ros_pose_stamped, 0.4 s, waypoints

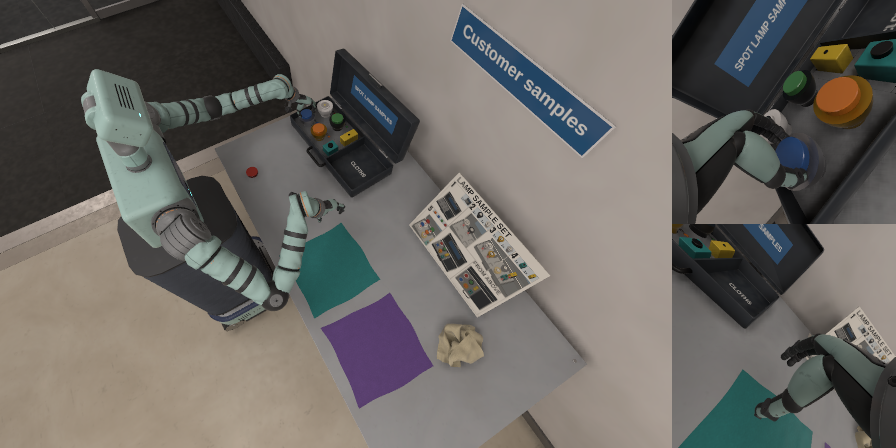R 466 -270 161, 0 0 -100, 100 0 0, 66, tips 13 0 105, 18 78 106, 3 78 105. L 647 259 95, -2 3 -100, -99 10 2, 44, tips 13 -11 104, 17 -67 105, 3 -69 106. Base. Camera 228 -759 1207, 21 38 -90, 86 -50 -2
right_pose: {position: {x: 0.4661, y: -0.2702, z: 0.1610}, orientation: {x: 0.708, y: 0.706, z: -0.002, w: 0.001}}
right_gripper: {position: 0.0663}
right_thumb: {thumb_x: 0.0127, thumb_y: -0.0005, thumb_z: 0.1046}
right_index: {index_x: 0.0179, index_y: 0.0785, index_z: 0.1056}
right_middle: {middle_x: 0.0033, middle_y: 0.0783, middle_z: 0.1053}
left_pose: {position: {x: 0.6475, y: 0.2588, z: 0.0948}, orientation: {x: -0.671, y: 0.741, z: 0.019, w: 0.005}}
left_gripper: {position: 0.0444}
left_thumb: {thumb_x: 0.0135, thumb_y: -0.0109, thumb_z: 0.1043}
left_index: {index_x: 0.0174, index_y: -0.0672, index_z: 0.1051}
left_middle: {middle_x: 0.0027, middle_y: -0.0686, middle_z: 0.1059}
base: {forward: 0.0000, left: 0.0000, turn_left: 0.000}

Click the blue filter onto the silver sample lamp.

right_pose: {position: {x: 0.4660, y: -0.2702, z: 0.1611}, orientation: {x: 0.708, y: 0.706, z: -0.002, w: 0.002}}
right_thumb: {thumb_x: 0.0128, thumb_y: -0.0005, thumb_z: 0.1047}
right_index: {index_x: 0.0179, index_y: 0.0784, index_z: 0.1055}
right_middle: {middle_x: 0.0034, middle_y: 0.0782, middle_z: 0.1054}
left_pose: {position: {x: 0.6475, y: 0.2591, z: 0.0899}, orientation: {x: -0.671, y: 0.742, z: 0.018, w: 0.005}}
left_gripper: {position: 0.0294}
left_thumb: {thumb_x: 0.0147, thumb_y: -0.0279, thumb_z: 0.1013}
left_index: {index_x: 0.0173, index_y: -0.0566, index_z: 0.1042}
left_middle: {middle_x: 0.0035, middle_y: -0.0629, middle_z: 0.1047}
base: {forward: 0.0000, left: 0.0000, turn_left: -0.001}
